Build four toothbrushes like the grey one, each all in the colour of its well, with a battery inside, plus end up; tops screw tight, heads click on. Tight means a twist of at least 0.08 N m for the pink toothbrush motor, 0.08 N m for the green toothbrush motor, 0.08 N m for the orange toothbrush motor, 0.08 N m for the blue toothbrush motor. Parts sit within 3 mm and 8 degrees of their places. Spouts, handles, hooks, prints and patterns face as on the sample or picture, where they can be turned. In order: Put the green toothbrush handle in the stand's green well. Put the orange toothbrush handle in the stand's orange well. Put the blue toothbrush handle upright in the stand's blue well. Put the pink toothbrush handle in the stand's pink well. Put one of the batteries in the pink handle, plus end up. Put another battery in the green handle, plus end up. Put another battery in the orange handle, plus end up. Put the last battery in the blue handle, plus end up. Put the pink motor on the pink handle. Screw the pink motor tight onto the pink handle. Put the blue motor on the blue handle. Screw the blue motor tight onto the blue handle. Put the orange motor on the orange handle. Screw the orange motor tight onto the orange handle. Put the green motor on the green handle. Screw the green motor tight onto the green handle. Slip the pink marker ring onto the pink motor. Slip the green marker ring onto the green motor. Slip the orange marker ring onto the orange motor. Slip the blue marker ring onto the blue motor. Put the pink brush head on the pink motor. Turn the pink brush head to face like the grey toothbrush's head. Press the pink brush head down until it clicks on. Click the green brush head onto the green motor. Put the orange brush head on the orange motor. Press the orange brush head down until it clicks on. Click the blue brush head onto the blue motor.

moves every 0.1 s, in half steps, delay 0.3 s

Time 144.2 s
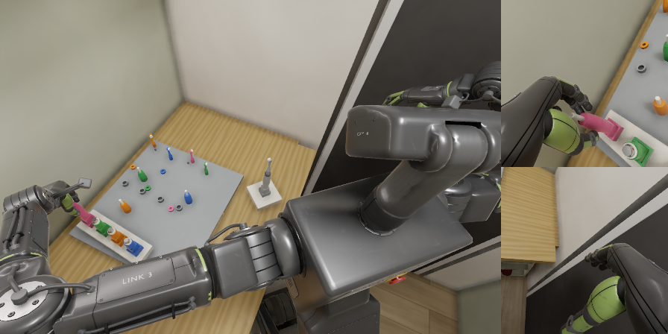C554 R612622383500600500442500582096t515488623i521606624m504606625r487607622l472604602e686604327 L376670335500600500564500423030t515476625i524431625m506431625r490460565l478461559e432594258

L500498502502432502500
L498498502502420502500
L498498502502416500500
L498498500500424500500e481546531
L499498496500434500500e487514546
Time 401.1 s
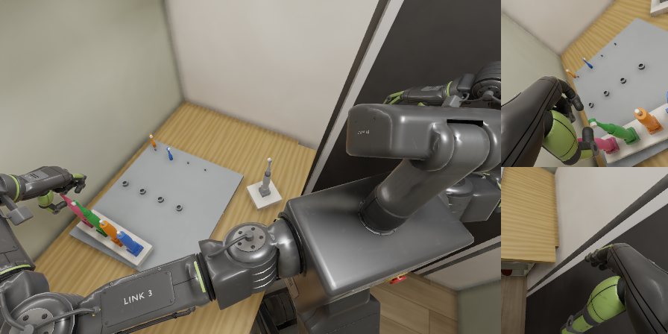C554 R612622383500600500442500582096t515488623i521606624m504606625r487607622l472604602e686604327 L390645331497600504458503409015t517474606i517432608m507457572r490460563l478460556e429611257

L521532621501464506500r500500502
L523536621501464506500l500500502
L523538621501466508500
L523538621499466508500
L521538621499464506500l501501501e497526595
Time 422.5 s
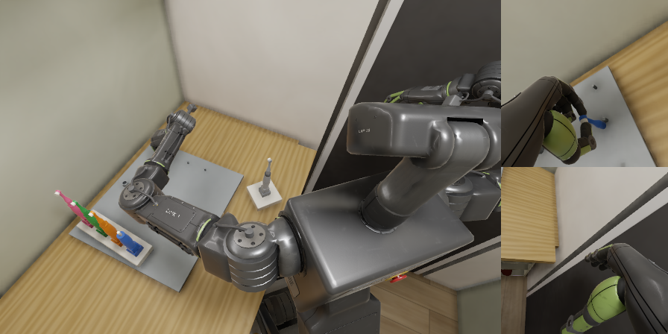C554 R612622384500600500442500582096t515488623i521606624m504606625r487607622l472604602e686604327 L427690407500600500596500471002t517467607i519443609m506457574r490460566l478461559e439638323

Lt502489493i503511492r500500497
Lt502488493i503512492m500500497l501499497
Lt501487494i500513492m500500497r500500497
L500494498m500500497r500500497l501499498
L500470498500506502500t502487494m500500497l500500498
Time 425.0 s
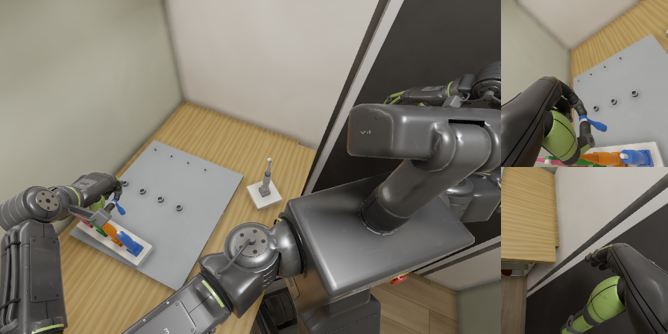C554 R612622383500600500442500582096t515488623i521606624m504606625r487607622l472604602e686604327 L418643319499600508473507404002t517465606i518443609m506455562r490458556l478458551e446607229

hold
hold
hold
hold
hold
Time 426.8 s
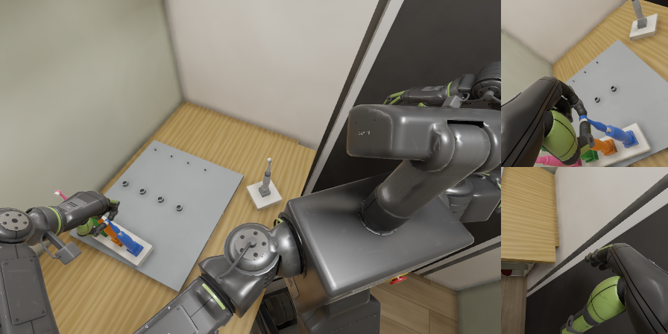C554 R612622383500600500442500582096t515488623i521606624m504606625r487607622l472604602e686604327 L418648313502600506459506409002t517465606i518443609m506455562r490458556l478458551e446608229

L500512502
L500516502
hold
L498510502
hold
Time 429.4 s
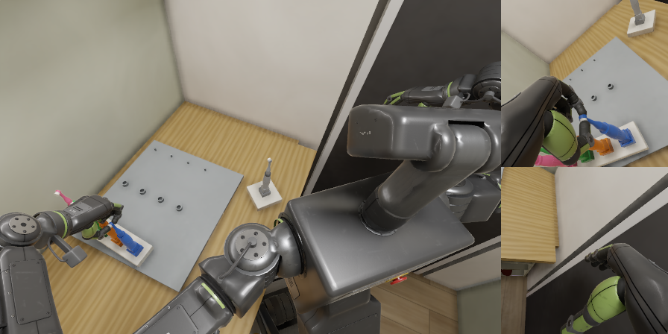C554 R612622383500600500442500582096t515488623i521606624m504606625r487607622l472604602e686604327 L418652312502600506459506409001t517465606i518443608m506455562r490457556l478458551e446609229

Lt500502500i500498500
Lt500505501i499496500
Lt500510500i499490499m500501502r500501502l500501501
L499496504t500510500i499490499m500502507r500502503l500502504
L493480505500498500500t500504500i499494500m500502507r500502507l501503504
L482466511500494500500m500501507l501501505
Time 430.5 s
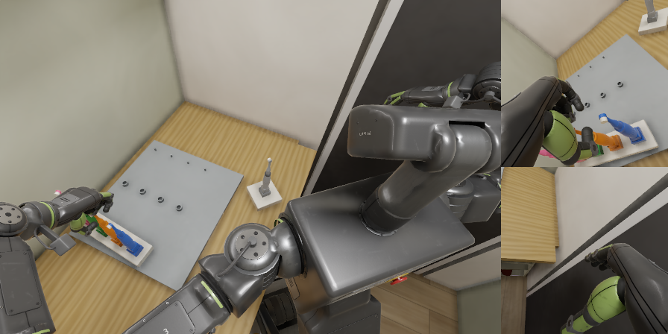C554 R613622383500600500442500582096t515488623i521606624m504606625r487607622l472604602e686604327 L408645318501600505468505406015t517474606i517432608m506457573r490459563l478461557e441608236

L394502558496476501500l501500501
L418510546495480503500r500501501
L444518532495486503500
L471512516
L493502503500498502500
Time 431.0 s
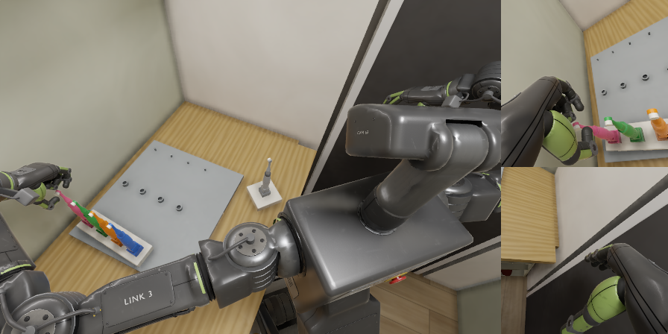C554 R612622383500600500442500582096t515488623i521606624m504606625r487607622l472604602e686604327 L380646333501600501489501401015t517474606i517432608m506456574r490459566l479461559e428613261

hold
L502498498
Lt501495500i501506500
L502504500
L502512500i501506500
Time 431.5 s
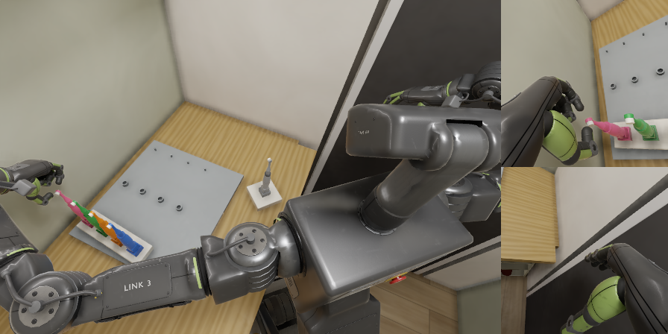C554 R612622383500600500442500582096t515488623i521606624m504606625r487607622l472604602e686604327 L376647334500600500492500400015t517474606i517432608m506456574r490460566l479461559e427613264

L502514498i500506500
L502514498t500499500i500506500
Lt500498500i501506500
Lt500497500i501506499
Lt500496500i501506499
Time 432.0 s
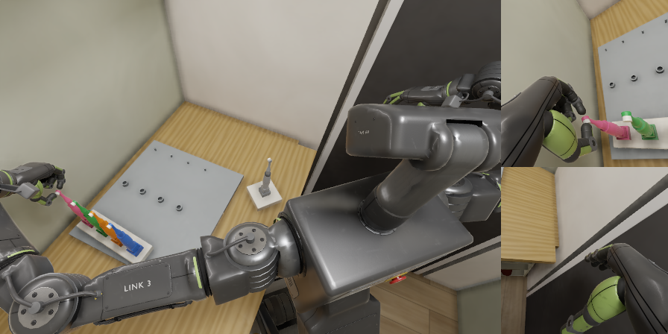C554 R612622383500600500442500582096t515488623i521606624m504606625r487607622l472604602e686604327 L376651334500600500492500400005t518469607i518441609m506456574r490460566l479461559e427613263

Lt501495497i501506496m500500499r500500499l500500499
Lt501488493i502512492m500500497r500500497l500500498
Lt502482489i504517487l501500497
Lm500500497r500500497
L502498500t501481489i502519487m500500497r500500497l501499497
Lt502481489m500500497
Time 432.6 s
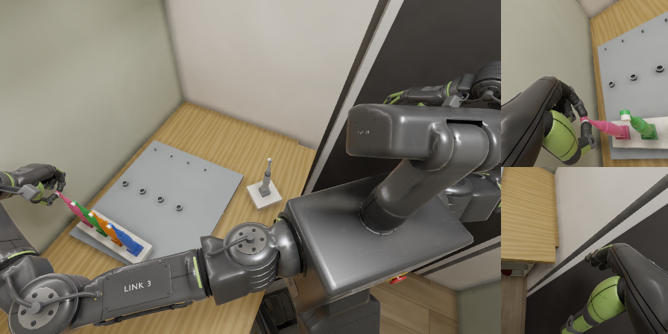C554 R612622383500600500442500582096t515488623i521606624m504606625r487607622l472604602e686604327 L376651334500600500492500400001t518466606i520445609m506456572r490460564l479461558e427613263

Lm500500497r500500497l500500498
Li504519486m500500497r500499497l500500498
hold
Lm500500497r500499497l500499498
hold
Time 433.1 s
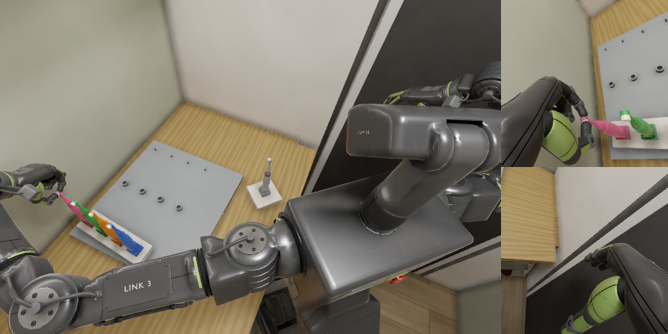C554 R612622383500600500442500582096t515488623i521606624m504606625r487607622l472604602e686604327 L376651334500600500492500400001t518466607i519445609m506456568r490460560l479460554e427613263

L504498499
Lm500499498r500499499l500499499
hold
L500500500
L500498500500504500500t503475483i506524480r499498499
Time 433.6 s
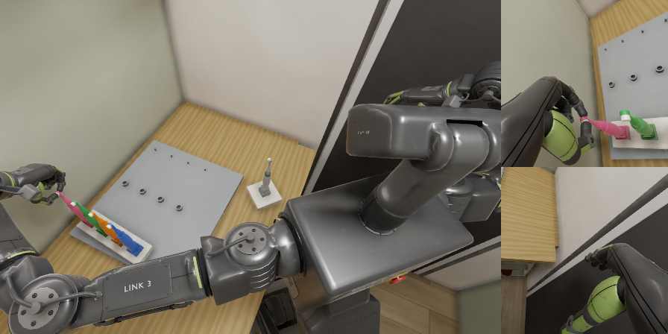C554 R612622383500600500442500582096t515488623i521606624m504606625r487607622l472604602e686604327 L376651334500600500492500400001t518466607i519444609m506456564r490459557l478459552e427613263

L502498502500514500500t503474482i506525479
L502498502500524500500t504473481i507526478
L502498502500532500500
L502500500500538500500
L502500500500540500500
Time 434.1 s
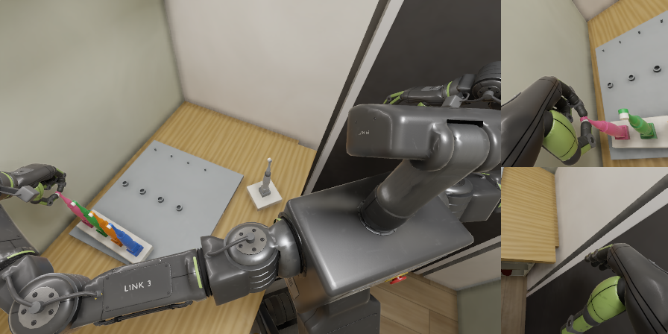C554 R612622383500600500442500582096t515488623i521606624m504606625r487607622l472604602e686604327 L376651334500600500485500401002t518466607i519444609m506455563r490457556l478458551e426614266

L502500500498536500500
L502500502498528500500
L502500500500520500500
L502498500500494500500
hold
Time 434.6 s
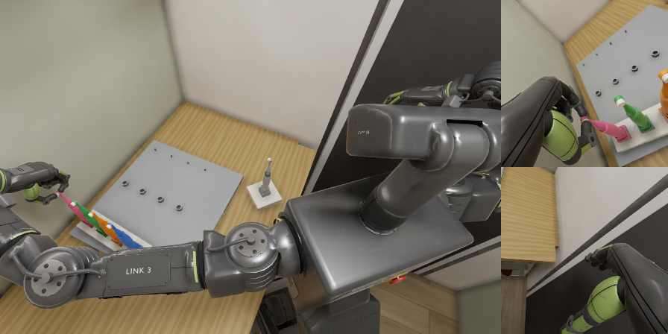C554 R612622383500600500442500582096t515488623i521606624m504606625r487607622l472604602e686604327 L376651334500600500454500411001t519466607i518444609m506455563r490457556l478458551e424616279

hold
hold
hold
L502498500500508500500
L502496500500516500500
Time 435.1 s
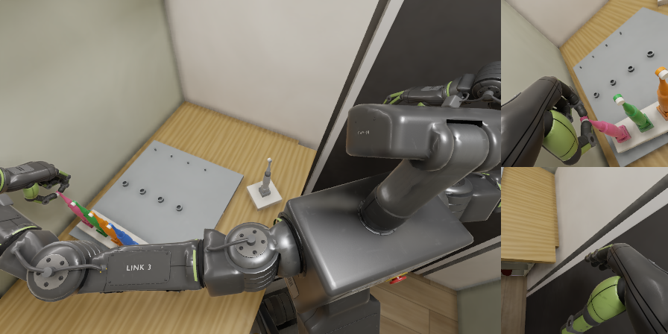C554 R612622383500600500442500582096t515488623i521606624m504606625r487607622l472604602e686604327 L377651334500600500454500411001t518466607i518444610m506455563r490457556l478458551e425616278

L502498500500520500500
L502498500500520500500i507527476
L502498500500512500500
hold
hold
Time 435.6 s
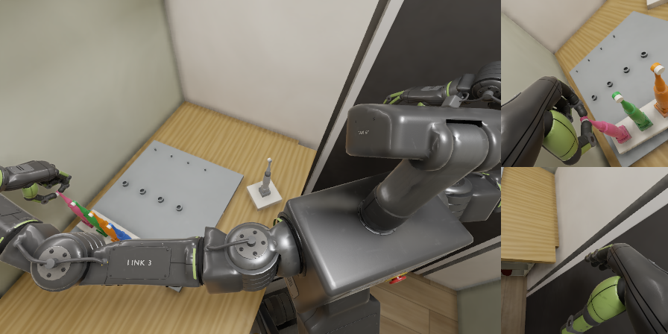C554 R612622383500600500442500582096t515488623i521606624m504606625r487607622l472604602e686604327 L376651334500600500444500417001t519466607i518444610m506455563r490457556l478458551e424615285

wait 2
L502496500t501485492i504516490
Lt500499500i500501500
Lt500502500i500498500
Lt500504500i499495500
Lt500510499i499488498m500501503r500501502l500501502
L502494500500498500500t498519501i498477497m500501506r500500504l500501504
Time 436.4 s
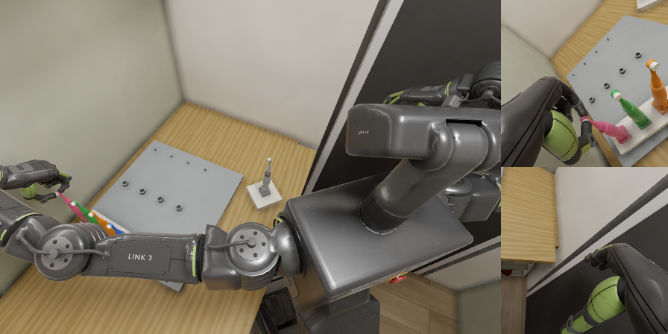C554 R612622383500600500442500582096t515488623i521606624m504606625r487607622l472604602e686604327 L376651334500600500442500419002t519466607i518444610m506455563r490457556l478458551e424615286

L502484498500488500500t497514500i498483498r500501504l500501503
L504474499500474502500m500500506r501503504l501501505
L517470505500464502500t499501499i500499500m500500506r500503504
L534472516500460500500r500501504l501501504
L547482526500450500500r500499503
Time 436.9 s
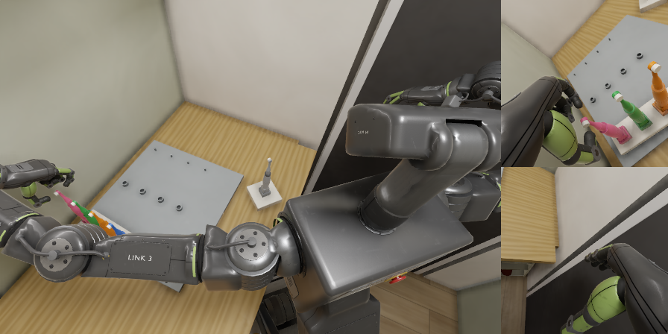C554 R612622384500600500442500582096t515488623i521606624m504606625r487607622l472604602e686604327 L376649334500600500447500415030t516484608i516422608m506456568r490458560l478460554e424615281

L555494533500442500500m500500501r500500502
L563500536500436500500r500500502l500500501
L567502539500432500500
L569502539502430500500
L569502539502430500500
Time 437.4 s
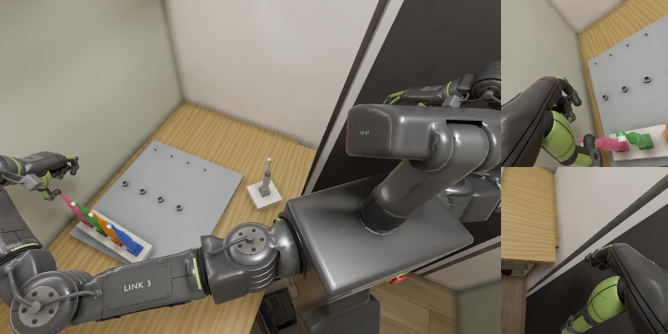C554 R612622383500600500442500582096t515488623i521606624m504606625r487607622l472604602e686604327 L387645340500600499490499401030t516484607i516422608m506456574r490460565l479461559e428612259

L568502541502428500500
L563502538502434500500
L554500533502444500500
L533500521500462498500
L513498510500482498500
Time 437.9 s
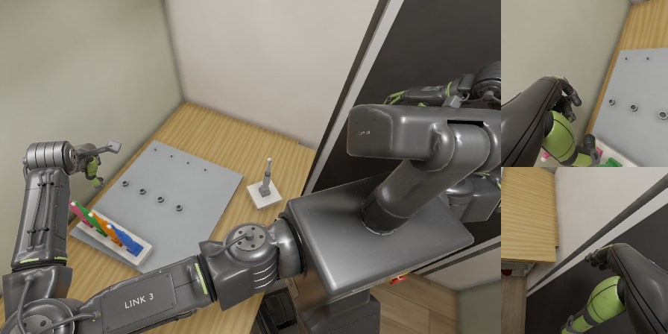C554 R612622383500600500442500582096t515488623i521606624m504606625r487607622l472604602e686604327 L405646350500600499552500414030t516484607i516422608m506456574r490460566l478461560e429610256

hold
hold
L500500498500500500500
hold
hold
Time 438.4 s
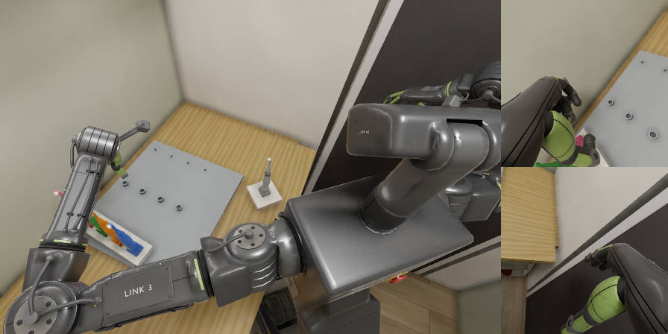C554 R612622383500600500442500582096t515488623i521606624m504606625r487607622l472604602e686604327 L411646353500600500570500428030t516484607i516422608m506456574r490460566l478461560e428612260

hold
hold
hold
hold
hold
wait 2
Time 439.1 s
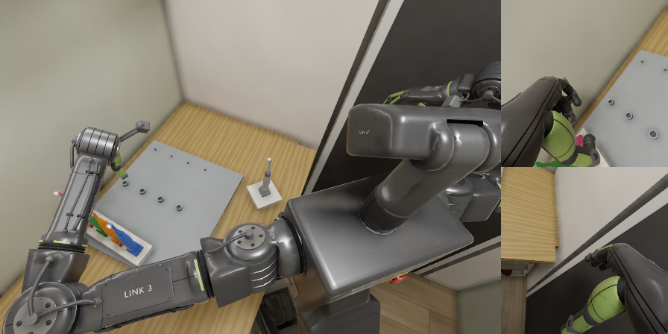C554 R612622383500600500442500582096t515488623i521606624m504606625r487607622l472604602e686604327 L411646353500600500570500428030t516484607i516422608m506456574r490460566l478461560e428612260

hold
hold
hold
L502498502
hold
hold
L500498500
done
